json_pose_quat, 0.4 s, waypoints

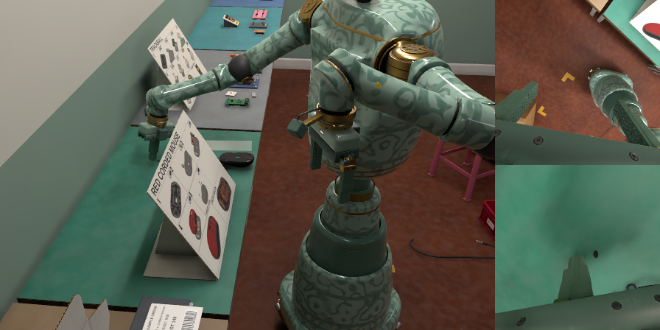R 594 -338 28, 24 10 -97, -87 -43 -26, 0. L 339 441 377, 0 0 -100, 0 -100 0, 110. Base. Camera 724 1137 903, -26 -81 -53, -95 31 -1
{"right": {"position": [0.594, -0.338, 0.028], "rotation": [0.107, -0.841, 0.524, -0.076], "gripper": 0.000}, "left": {"position": [0.339, 0.441, 0.377], "rotation": [0.001, 1.000, 0.001, 0.001], "gripper": 0.110}, "base": [0.000, 0.000, 0.000]}

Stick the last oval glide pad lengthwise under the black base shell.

{"right": {"position": [0.593, -0.339, 0.010], "rotation": [0.108, -0.839, 0.528, -0.077]}}
